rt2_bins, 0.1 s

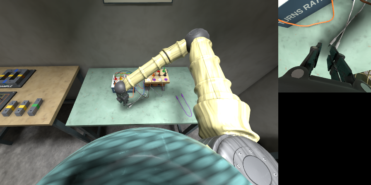R 593 -24 82, 18 1 -98, -81 -57 -15, 28. Base. Head -16 53. Camera 121 -21 811, 58 -17 -80, -28 -96 0

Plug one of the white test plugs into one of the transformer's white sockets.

0 127 128 123 128 137 115 192 128 128 128 128 128
